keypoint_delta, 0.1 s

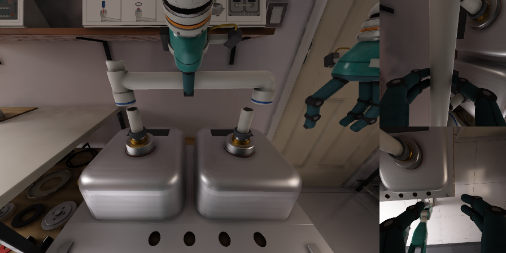R 308 128 243, 1 100 0, 100 -1 -2, 70, tips 0 -44 146, 12 43 147, -12 43 147. L -2 58 329, 0 66 75, 0 75 -66, 34, tips 0 22 144, 12 -28 146, -12 -28 146. Base. Head 0 30. Camera 269, 0 50 87, 100 0 0

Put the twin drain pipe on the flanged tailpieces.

R500500500496500500505500500t500500500i500500500m500500500 L497506516500489510500511490t500467483i500529489m500529490 B500500500
